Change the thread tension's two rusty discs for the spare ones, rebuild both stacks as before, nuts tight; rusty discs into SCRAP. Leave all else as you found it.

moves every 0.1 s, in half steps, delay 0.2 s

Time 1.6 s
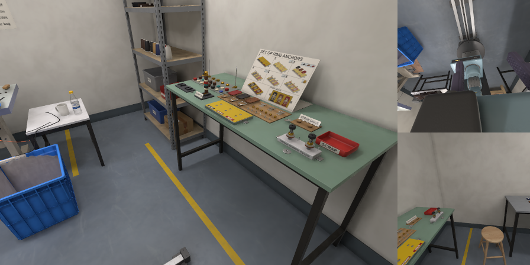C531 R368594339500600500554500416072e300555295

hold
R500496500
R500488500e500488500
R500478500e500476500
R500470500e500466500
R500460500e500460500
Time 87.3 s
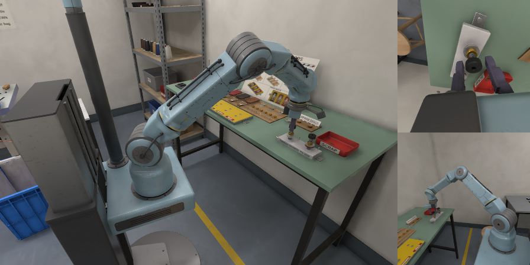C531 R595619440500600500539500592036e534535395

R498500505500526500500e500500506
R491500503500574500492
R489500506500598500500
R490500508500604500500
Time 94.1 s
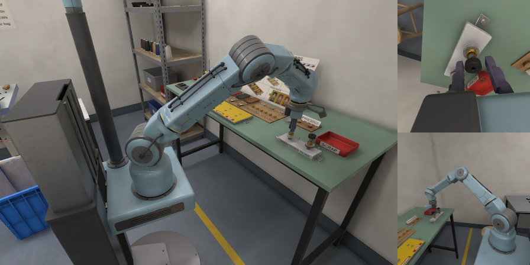C531 R595619440500600500532500595036e536538393

R494500506500562500500
R491500505500592500492
R492500507500602500500
R492500507500604500500
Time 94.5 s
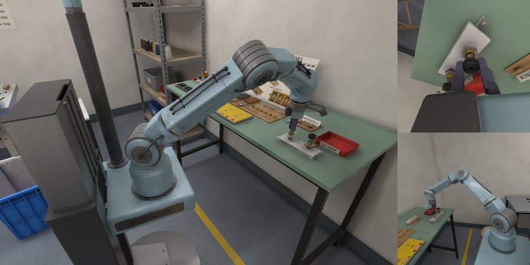C531 R595619440500600500527500596025e537539392

R492500509499604498504
R495500510499602498500
R498500511499604498500
R500500513499606498500
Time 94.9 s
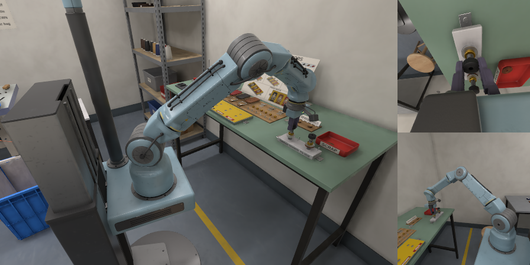C531 R594619442500600500587500550024e534536397

R503500514499610498500
R505500513499610498500e493496530
R506500513499610498500e493498530
R508500510499610498500e493500534
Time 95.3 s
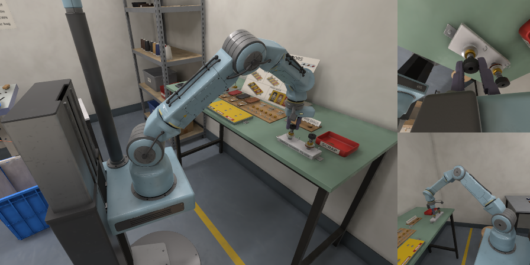C531 R593619444500600500599500483024e531534404

R511498509499612498500e493502534
R513498506497612499500
R514498504497616499500
R513498502499612498500
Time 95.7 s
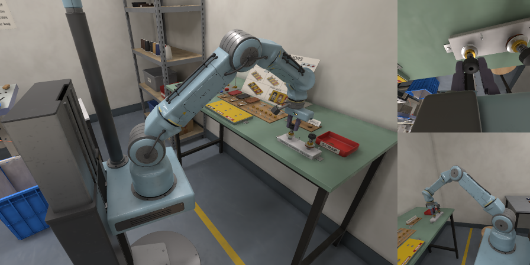C531 R594619446500600501555501416024e530534410

R515498499499614498500
R514498497497618499500
R513498494499618498500
R510498492499620498500
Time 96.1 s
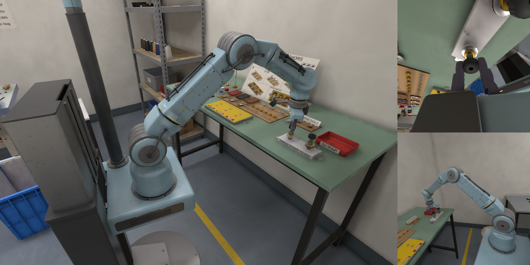C531 R597620446500600501472500404024e529535418

R508498491499618498500
R504498488499622498500
R502498489499622498500
R500498487499622498500e489502525
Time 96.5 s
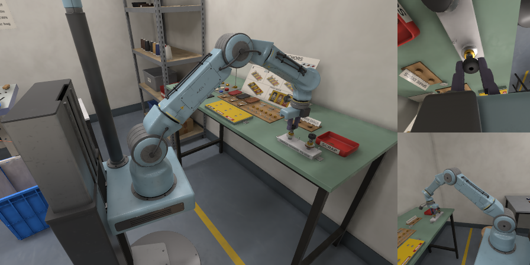C531 R599620444500600500404500471024e527536424

R496498489499620498500
R494498489499618498500
R491496492499622498500
R490496495499622498500
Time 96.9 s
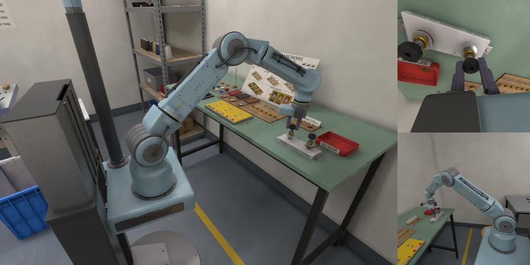C531 R599620442500600500417500556024e525537430

R489496498499618498500
R494496500499580498500
R498496501499534498500
R500496500
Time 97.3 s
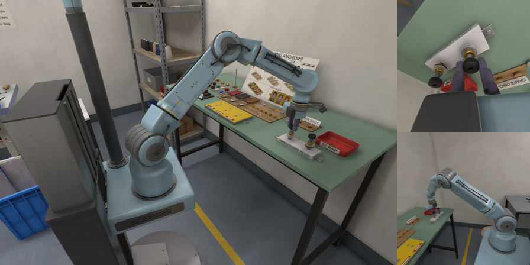C531 R596620440500600500492499600024e521538438

hold
R500496500499498498512
hold
R501498497500496500500
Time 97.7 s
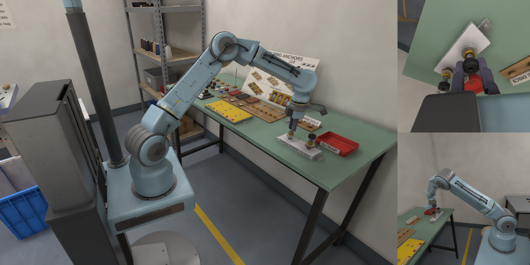C531 R596620440500600500508500600024e520539440

R506500494498462501500
R513502494498416501500
R515502499501392502500
R515500506501386502500
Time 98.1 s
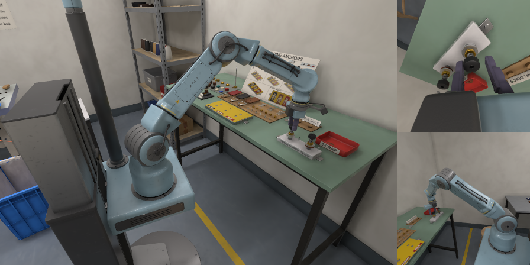C531 R597619440500600500496500600036e521538439

R514500510500386500500
R512500515500386500500
R507500514500388500500
R504500518501388502500
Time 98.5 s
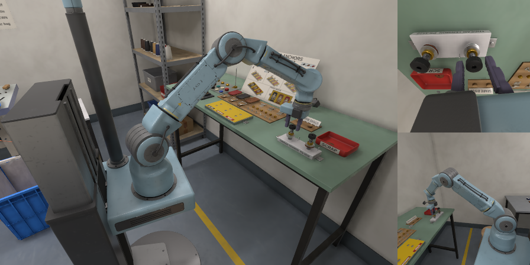C531 R600619441500600500424500565036e525537431

R500502517499388503500
R498502518498386501500
R493500517500386500500e509494470
R490500514500388500500
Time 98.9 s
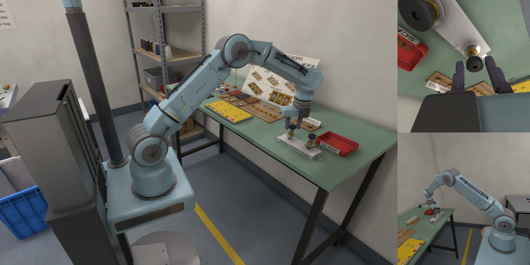C531 R601620444500600500401500487036e528537426

R489500510501388502500
R484500510501388502500
R483500506500386500500
R484500501500388500500
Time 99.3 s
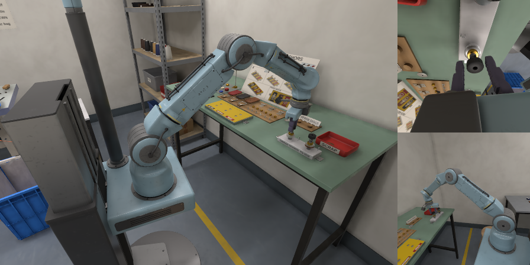C531 R599620447500600500436500423036e529536420

R483500500500388500500
R484502495500386500500
R484500491500388500500
R487500487498388501500
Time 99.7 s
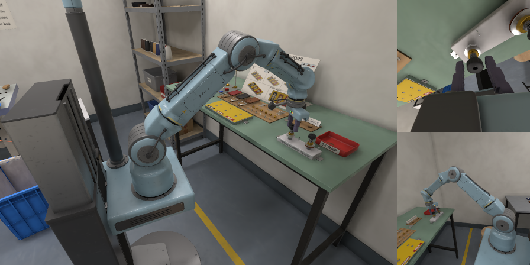C531 R595620448500600500526500403036e530534413

R491500486498390501500
R493500486501390502500
R496500482501394502500e511504458
R499500484500394500500e511506458
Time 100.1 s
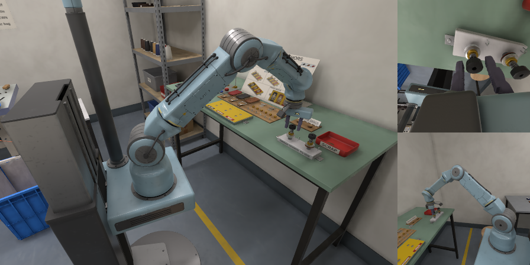C531 R592620446500600500590499455036e530533406

R504500486500394500500
R508500487501394502500
R509500490501416502481
R508500497500456500500
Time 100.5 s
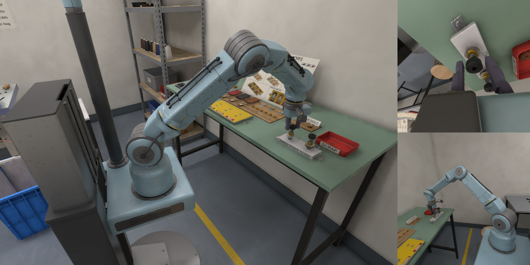C531 R592619443500600500597500523036e533534398

R504500505500508500500
R499502509500560500500
R497500510500594500500
R498500511500604500500
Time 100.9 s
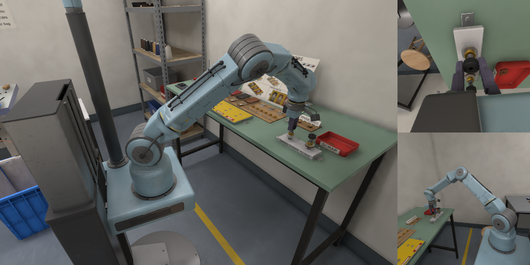C531 R594619441500600500576500565025e534536396

R500502513499608498500
R502500512499610498490
R505500513499610498500
R506500511499610498500e493500530
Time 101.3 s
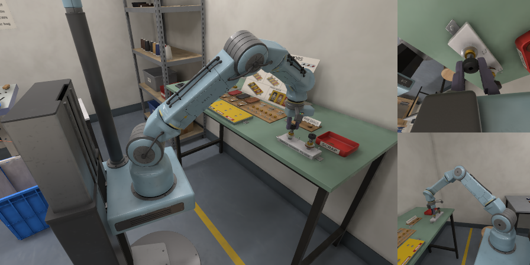C531 R593619444500600500600500493024e532534402

R508500510499610498500e495502529
R510500509499612498500
R513500506499616498500
R512500504497604499500
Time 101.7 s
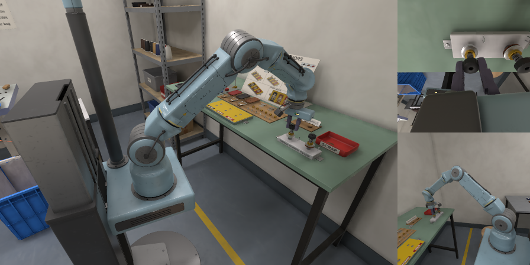C531 R594620446500600501563501422024e530534409

R511500502497590499500
R509500501499572498500
R507500502499550498500
R504500501500530500500
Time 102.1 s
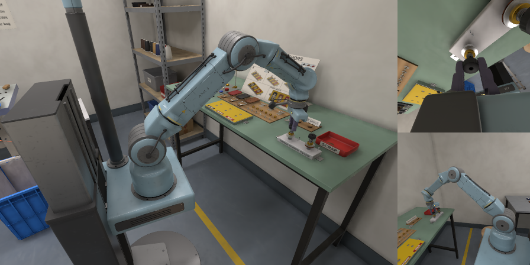C531 R596620446500600501498501400024e529535415

R503500501500514500500
hold
hold
R501500502500502500511
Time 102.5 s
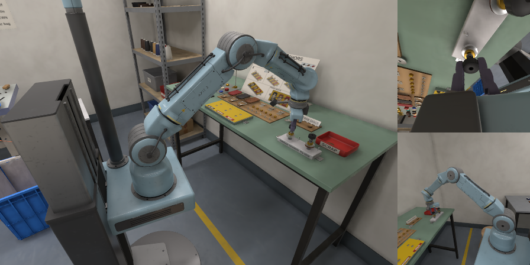C531 R597620446500600500467500405024e529535417

hold
R501500502
hold
R500494500
